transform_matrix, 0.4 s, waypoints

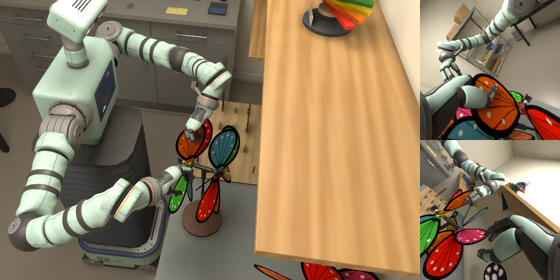R 416 -394 1247, 41 25 -88, 48 76 44, 26, tips 13 20 104, 20 59 106, 5 58 105. L 419 -207 1207, 3 -12 -99, 45 89 -9, 0, tips 35 -55 91, 18 -37 102, 3 -20 91. Base. Camera 506 -881 1994, -4 66 -75, 99 10 3
right matrix: -0.778 0.477 0.410 0.416 0.598 0.761 0.250 -0.394 -0.193 0.440 -0.877 1.247; gripper: 0.026; thumb: 0.013 0.020 0.104; index: 0.020 0.059 0.106; middle: 0.005 0.058 0.105
left matrix: -0.892 0.451 0.029 0.419 0.445 0.888 -0.118 -0.207 -0.079 -0.092 -0.993 1.207; gripper: 0.000; thumb: 0.035 -0.055 0.091; index: 0.018 -0.037 0.102; middle: 0.003 -0.020 0.091
base: 0.000 0.000 0.000

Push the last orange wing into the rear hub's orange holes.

right matrix: -0.778 0.476 0.410 0.415 0.598 0.762 0.248 -0.392 -0.194 0.438 -0.878 1.248; index: 0.020 0.058 0.105
left matrix: -0.911 0.407 -0.073 0.430 0.383 0.764 -0.519 -0.162 -0.155 -0.501 -0.852 1.192; thumb: 0.023 -0.076 0.072; index: 0.012 -0.017 0.088; middle: 0.003 -0.021 0.092
